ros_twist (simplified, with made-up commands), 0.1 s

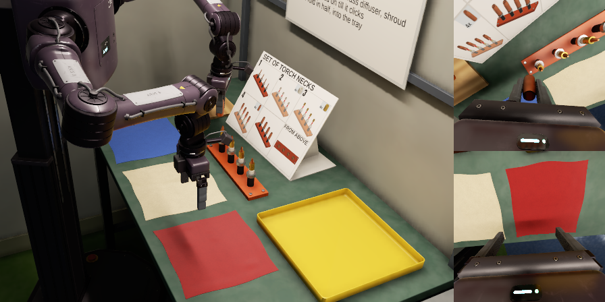R 401 -243 162, 0 0 -100, 49 -87 0, 110. L 428 215 166, 0 0 -100, -10 -100 0, 26. Base. Camera 550 -1287 970, -5 84 -54, 100 8 3

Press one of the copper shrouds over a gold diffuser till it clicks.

right_twist: {linear: {x: 0.000, y: 0.000, z: 0.000}, angular: {x: 0.00, y: 0.00, z: 0.00}}
right_gripper: {position: 0.110}
left_twist: {linear: {x: 0.039, y: -0.094, z: -0.003}, angular: {x: 0.00, y: 0.00, z: 0.00}}
left_gripper: {position: 0.023}
cmd_vel: {linear: {x: 0.000, y: 0.000}, angular: {z: 0.00}}
